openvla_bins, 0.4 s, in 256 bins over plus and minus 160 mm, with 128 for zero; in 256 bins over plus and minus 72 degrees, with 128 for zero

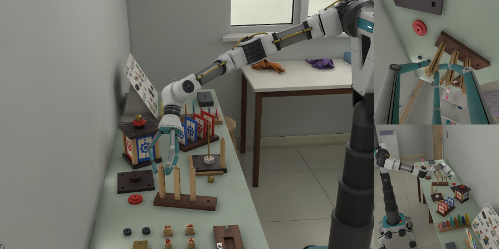R -78 162 1497, -11 95 -30, 98 5 -19, 25, tips 0 -31 200, 11 7 199, -11 6 200. Base. Camera 872, -3 -92 -40

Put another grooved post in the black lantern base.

128 129 128 128 128 128 29 128 130 128 126 127 128 131 127 128 128 128 128
